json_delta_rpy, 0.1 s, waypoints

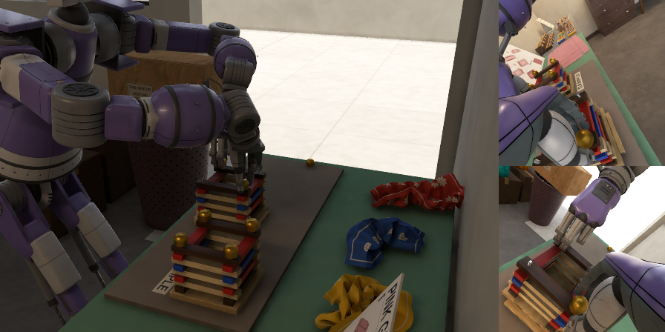R 517 -26 138, 0 -1 -100, -16 99 -1, 28, tips 15 25 124, 23 69 125, 6 68 125, -10 40 62. L 416 79 137, 0 1 -100, -16 99 1, 28, tips 14 -25 125, 23 -68 126, 6 -68 125, -10 -40 64. Base. Camera 922 -1007 634, -34 85 -39, 93 37 1

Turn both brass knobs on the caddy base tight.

{"right": {"position": {"x": 0.7, "y": 0.7, "z": -0.3}, "rotation": {"roll": -0.1, "pitch": -0.1, "yaw": 43.8}, "grip": 0.29, "thumb": {"thumb_x": -0.4, "thumb_y": 0.1, "thumb_z": 0.0}, "index": {"index_x": 0.4, "index_y": -0.2, "index_z": 0.6}, "middle": {"middle_x": 1.0, "middle_y": 0.0, "middle_z": 0.0}, "ring": {"ring_x": 0.0, "ring_y": -0.3, "ring_z": 4.3}}, "left": {"position": {"x": -2.3, "y": -0.7, "z": -0.3}, "rotation": {"roll": -0.4, "pitch": 0.0, "yaw": 43.2}, "thumb": {"thumb_x": -0.1, "thumb_y": 0.5, "thumb_z": 0.0}, "index": {"index_x": -0.1, "index_y": 0.0, "index_z": 0.0}, "middle": {"middle_x": -0.8, "middle_y": 0.2, "middle_z": -0.1}, "ring": {"ring_x": 0.0, "ring_y": -0.1, "ring_z": 0.8}}, "base": {"forward": 0.1, "left": 0.1, "turn_left": 0.0}}
